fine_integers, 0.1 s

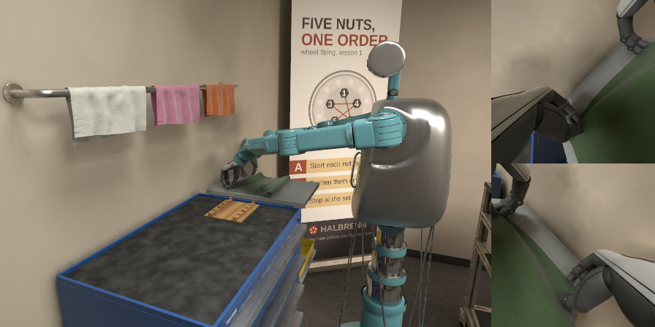R 692 -145 975, 2 0 -100, 99 13 2, 23, tips 15 28 124, 21 67 126, 4 65 125. L 683 60 975, 2 -1 -100, -100 4 -2, 2, tips 15 -39 124, 21 -56 125, 4 -56 125. Base. Camera -27 1288 1439, 44 -86 -24, -89 -46 -1
69237,-14530,97521,20563,23535,231,2310,1534,2811,12390,2134,6737,12564,397,6505,12544,68347,6041,97483,-21698,22543,-304,222,1542,-3867,12396,2081,-5623,12495,396,-5556,12469,0,0,0

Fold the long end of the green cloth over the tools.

69187,-14584,97820,20543,23511,276,6294,1540,471,12346,2135,8554,12513,445,8365,12496,68376,6071,97254,-21714,22556,-232,336,1550,-3773,12432,2081,-5662,12481,396,-5595,12440,-10,16,-1
